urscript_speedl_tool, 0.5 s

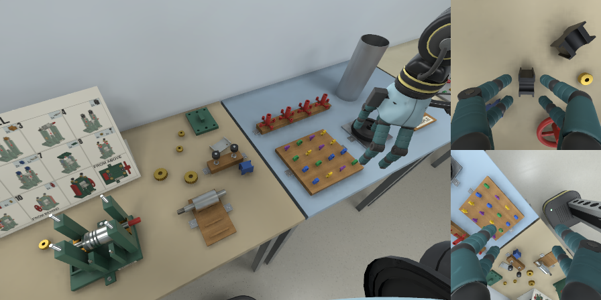R 305 354 304, 0 100 0, -24 0 -97, 83, tips 19 -50 131, 19 50 131, -19 50 131, -19 -50 131. L -693 573 5, 0 100 0, -90 0 -44, 40, tips 19 28 131, 19 -28 131, -19 -28 131, -19 28 131. Base. Camera 1484, 0 78 62, 100 0 0

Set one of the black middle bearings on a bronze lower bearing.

speedl(in_tool([0.000, 0.000, 0.000, 0.00, 0.00, 0.00]), a=5) # right
rq_move(64) # right
set_thumb([0.000, 0.000, 0.000]) # right
set_index([0.000, 0.000, 0.000]) # right
set_middle([0.000, 0.000, 0.000]) # right
set_ring([0.000, 0.000, 0.000]) # right
speedl(in_tool([-0.001, 0.000, 0.017, 0.00, 0.00, 0.00]), a=5) # left
rq_move(236) # left
set_thumb([0.000, -0.027, 0.000]) # left
set_index([0.000, 0.025, 0.000]) # left
set_middle([0.000, 0.025, 0.000]) # left
set_ring([0.000, -0.026, 0.001]) # left
set_base([0.000, 0.000, 0.000])
